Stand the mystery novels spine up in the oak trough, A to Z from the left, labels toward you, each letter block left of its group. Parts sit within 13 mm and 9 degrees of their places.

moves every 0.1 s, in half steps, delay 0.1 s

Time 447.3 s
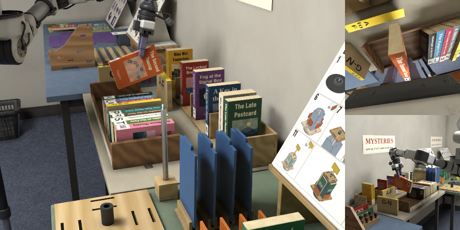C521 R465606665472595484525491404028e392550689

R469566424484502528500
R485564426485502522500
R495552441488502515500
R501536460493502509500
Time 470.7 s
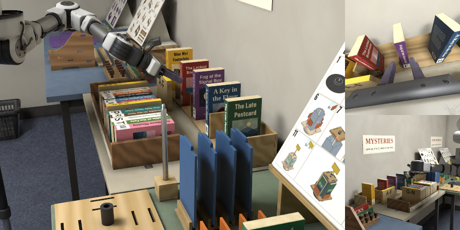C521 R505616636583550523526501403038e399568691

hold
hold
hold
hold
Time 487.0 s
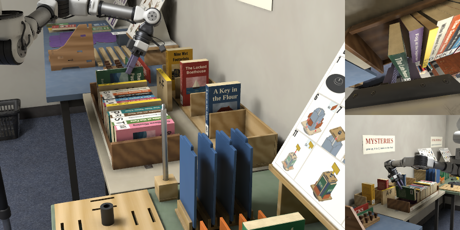C521 R453622676455585474526485405028e390557692

R501538478
R501544476498500502500
R503538478
R502530486
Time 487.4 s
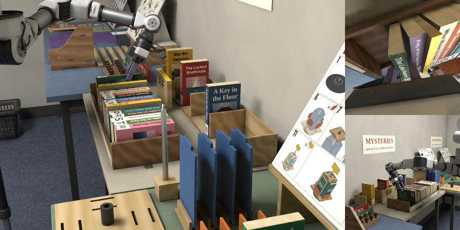C521 R453630672454585474526485405028e392561692

R501524492498500500510
R500512496498500500504
hold
R502500498
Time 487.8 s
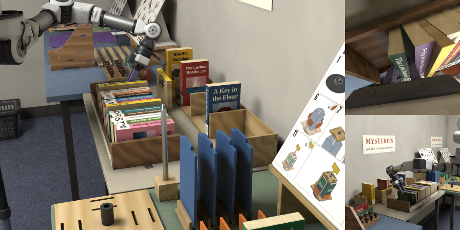C521 R453634671454585475525485404028e392563692

hold
hold
hold
hold
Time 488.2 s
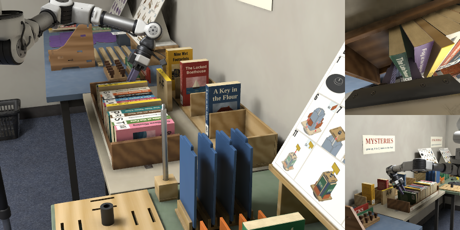C521 R453634671454585474525484405031e393563692

R500478502
R499458508500498498513
R500450514503498494500
R504456521503498490500
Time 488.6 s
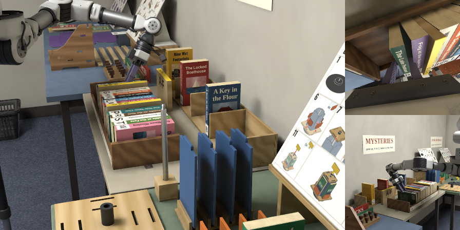C521 R453627672456586474526484405032e391559692

R511474528506498481500
R518490534511496473500
R519498539512494467500
R521500539512494465500
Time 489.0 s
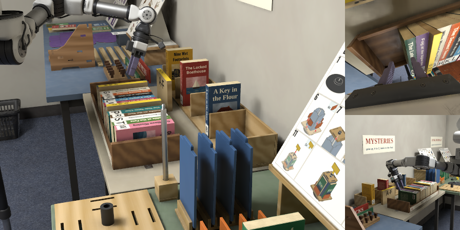C521 R457624679473594479526486404044e383556693

R521500539514494465500
R523498539514496467500
R523496541512496467500
R521498541512496465500
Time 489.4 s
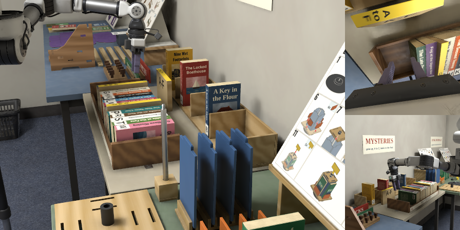C521 R462623688498599488526489404044e373556694

R521496541514496465500
R521496539514496465500
R523496539512496465500
R523494539512496465500
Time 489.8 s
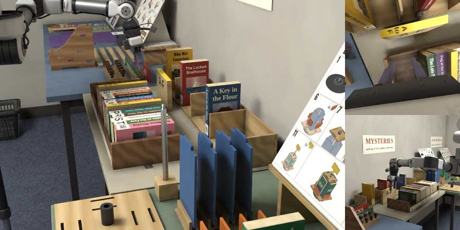C521 R466623696523597498526492404044e362558695

R521492541514498465500
R519492541514498465500
R521492541512498465500
R521492539512498465500
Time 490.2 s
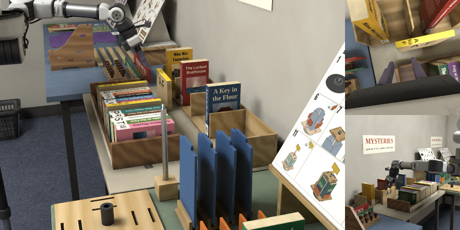C521 R471621705547588508526495404044e353563695

R521492539514498465500
R519490539514498465500
R519490541512498465500
R519490541512498465500
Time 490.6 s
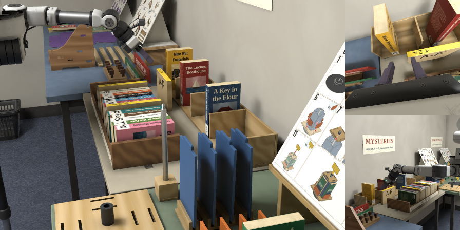C521 R475619713567572516526498404044e346571695

R519490539514498467500
R516490536512500469500
R513492528509500475500
R508494519506500483500
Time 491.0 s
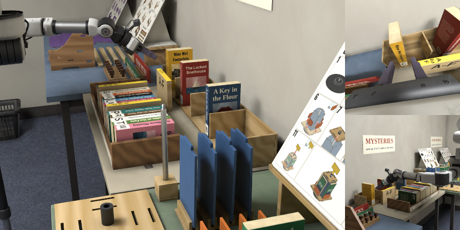C521 R479617721581554522526500404044e342581694

R503496508505500491500
hold
hold
hold
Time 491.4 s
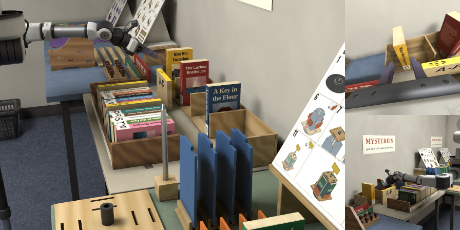C521 R479617722583551523526501404044e341584694

hold
hold
hold
R502500498
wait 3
R521512507498498500500
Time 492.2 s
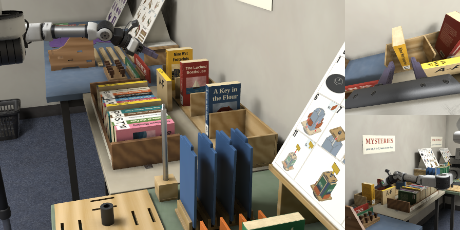C521 R480617722583551523526501404044e341584694

R543526513498496500500e541520509
R554536517e555522511
R554534517500498498496e555520509
R546528516e548520506
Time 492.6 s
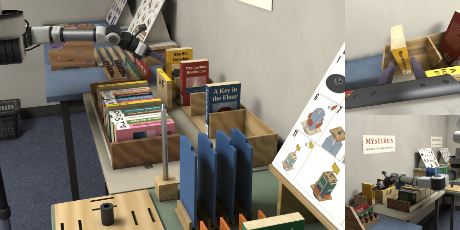C521 R490623725583550524528500404044e352588696

R537522513
R521512507
hold
hold
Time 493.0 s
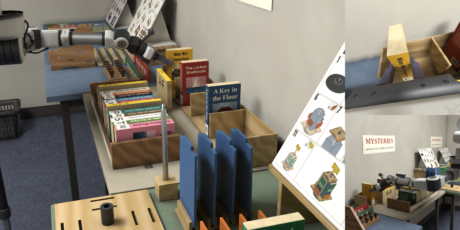C521 R495626726583550524528500404040e357590696

R500500500500500500487
hold
hold
hold
R490480497497500510500
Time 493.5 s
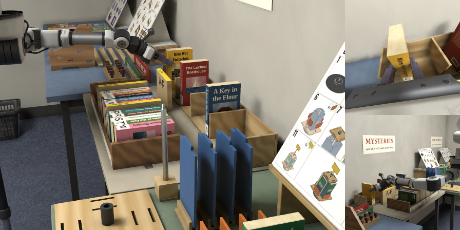C521 R495626726583550524528500404038e357590696

R479458493494500519500
R467436490493500527500
R457426487492500531500
R451430486492500535500
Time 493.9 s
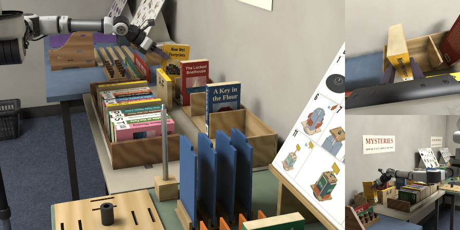C521 R488615724571567521528500404038e357573697

R448442483490500535500
R448448483490500535500
R448448483490500535500
R448448481490500535500
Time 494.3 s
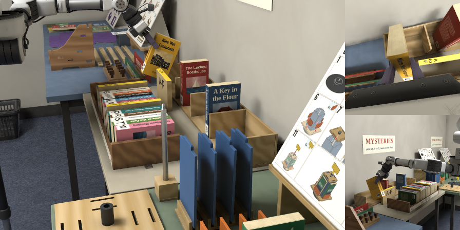C521 R477605721549586515529500404038e359558695

R448452480490500535500
R451458476490502535500
R455466470490502535500
R462476461487502537500e535474492
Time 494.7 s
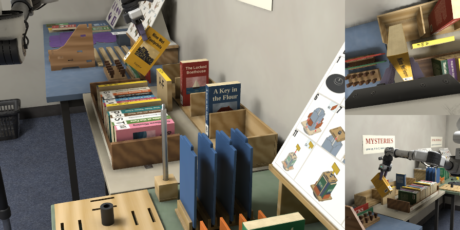C521 R466597716525597507528499404038e363547692

R467486456485500536500e540496499
R474494450484502534500e542504501
R477500445484502534500
R477502441484502534500
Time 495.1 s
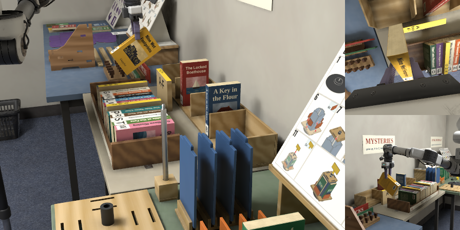C521 R460596705498600495528496404038e372547692

R477502443483504536500
R479504443483504536500e546486488
R479508443484504534500
R478532447484504532500
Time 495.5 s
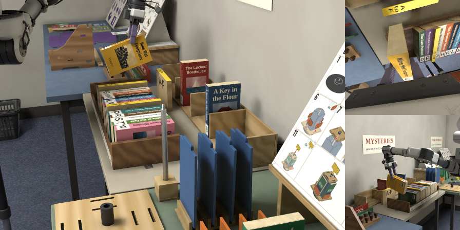C521 R455597693473595484527491404038e382545690

R480560451484506530500
R484584464485504522500
R489590474488502515500e519542508
R492576485493502509500e513532506
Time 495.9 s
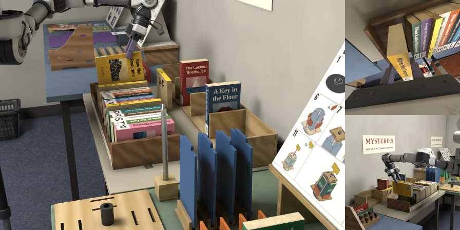C521 R452614685457587475526486405038e387554692

R495552489495502505500e510522503
R499524494
R498506498
hold
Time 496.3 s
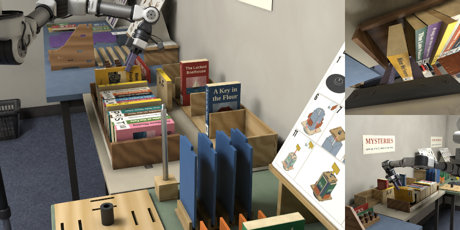C521 R451622683455585474526485405038e388557692

hold
hold
R500496500498500502500
R502508496
R503528488
